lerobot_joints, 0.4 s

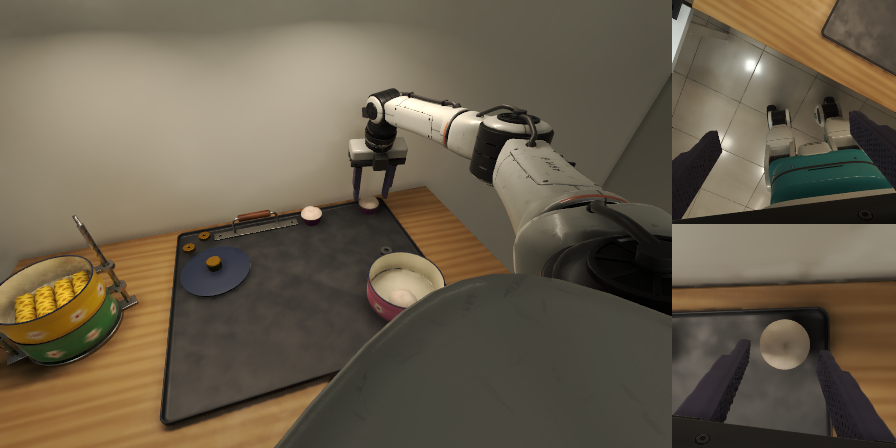R joints 70 68 -74 46 81 -72 24, 487 -696 68, 16 -16 -97, -71 -70 0, 67. L joints 139 21 -89 87 -44 109 -105, 333 68 469, 0 0 -100, 0 -100 0, 128. Torso joints 392. Base. Head -53 39. Camera 122 -68 552, 47 -62 -63, -79 -61 0
{"right_j1.pos": 70.3, "right_j2.pos": 67.8, "right_j3.pos": -73.6, "right_j4.pos": 45.6, "right_j5.pos": 81.1, "right_j6.pos": -71.5, "right_j7.pos": 23.7, "right_grip.pos": 52, "left_j1.pos": 138.5, "left_j2.pos": 21.2, "left_j3.pos": -88.5, "left_j4.pos": 87.4, "left_j5.pos": -43.8, "left_j6.pos": 108.6, "left_j7.pos": -105.2, "left_grip.pos": 100, "t1.pos": 391.8, "forward.pos": 0.0, "left.pos": 0.0, "turn_left.pos": 0.0, "pan.pos": -52.6, "tilt.pos": 39.2}

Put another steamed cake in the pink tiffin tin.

{"right_j1.pos": 69.8, "right_j2.pos": 68.1, "right_j3.pos": -73.5, "right_j4.pos": 46.3, "right_j5.pos": 80.9, "right_j6.pos": -70.4, "right_j7.pos": 23.6, "right_grip.pos": 53, "left_j1.pos": 138.5, "left_j2.pos": 21.2, "left_j3.pos": -88.6, "left_j4.pos": 87.3, "left_j5.pos": -43.8, "left_j6.pos": 108.7, "left_j7.pos": -105.3, "left_grip.pos": 100, "t1.pos": 391.8, "forward.pos": 0.0, "left.pos": 0.0, "turn_left.pos": 0.0, "pan.pos": -52.5, "tilt.pos": 39.2}
